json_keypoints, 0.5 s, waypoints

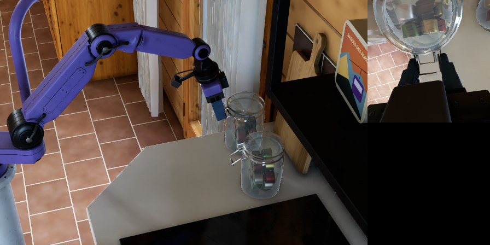R 467 459 131, 22 17 -96, 62 -78 0, 38. Camera 1033 -802 1173, -37 69 -62, 88 47 0
{"arm": {"points": [440.4, 438.2, 246.1, 448.8, 481.7, 130.9, 484.8, 436.1, 130.9]}}

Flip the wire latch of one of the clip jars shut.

{"arm": {"points": [436.8, 435.9, 244.4, 444.8, 486.6, 130.4, 488.3, 431.7, 130.6]}}
